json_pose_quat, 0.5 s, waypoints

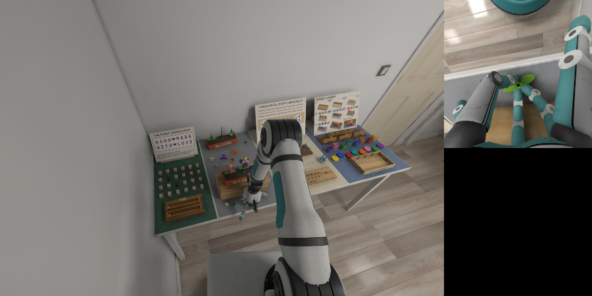R 513 -7 15, 0 0 -100, 80 60 0, 13, tips 0 -14 146, 109 -35 133, 7 12 146, -8 12 146, -108 -35 133. Base. Camera 23 183 1009, 69 -4 -73, -5 -100 0
{"arm": {"position": [0.513, -0.007, 0.015], "rotation": [0.001, -0.446, -0.895, 0.000], "gripper": 0.013, "thumb": [0.000, -0.014, 0.146], "index": [0.109, -0.035, 0.133], "middle": [0.007, 0.012, 0.146], "ring": [-0.008, 0.012, 0.146], "little": [-0.108, -0.035, 0.133]}, "base": [0.000, 0.000, 0.000]}

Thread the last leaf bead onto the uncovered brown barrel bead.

{"arm": {"position": [0.514, -0.006, 0.068], "rotation": [0.001, -0.454, -0.891, 0.001], "gripper": 0.000, "thumb": [0.000, -0.010, 0.145], "index": [0.105, -0.034, 0.136], "middle": [0.008, 0.007, 0.146], "ring": [-0.008, 0.010, 0.146], "little": [-0.101, -0.033, 0.139]}}
